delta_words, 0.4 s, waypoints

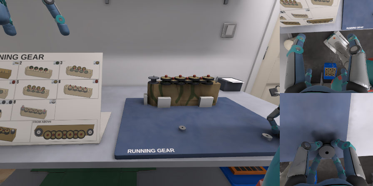R 454 245 284, 1 100 0, 66 0 -75, 35, tips 0 -23 124, 25 0 124, 0 26 124, -23 0 124. L -193 -34 190, 0 100 0, 73 0 68, 126, tips 0 73 123, 73 0 123, 0 -73 123, -73 0 123. Base. Head -43 21. Camera 1078, 0 36 93, 100 0 0

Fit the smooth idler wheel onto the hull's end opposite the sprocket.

R up 3 tipaway 0 close 19t500510496i488500495m500487495r510500495 L right 0 B500500500
